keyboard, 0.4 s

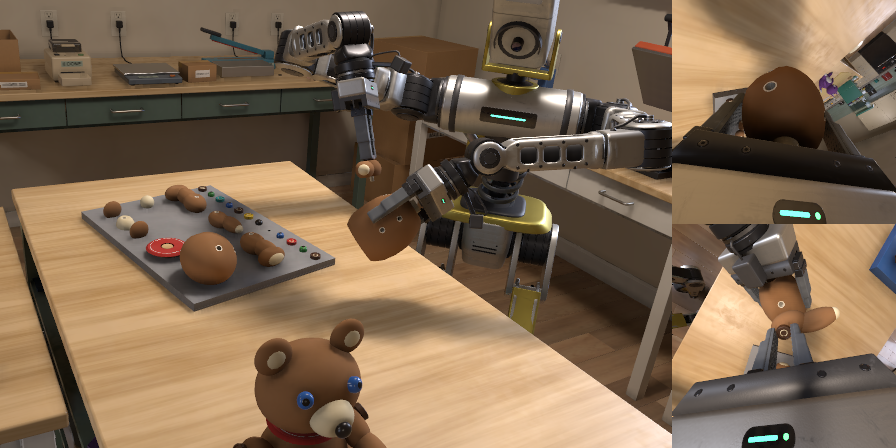R 83 358 1133, 23 92 -33, -27 -27 -93, 19. L 122 473 1087, -78 61 -15, -37 -64 -68, 98. Base. Camera 625, 3 40 92, 100 -8 0

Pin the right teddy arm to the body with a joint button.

R> d7 f3 s3 x19 L> x10
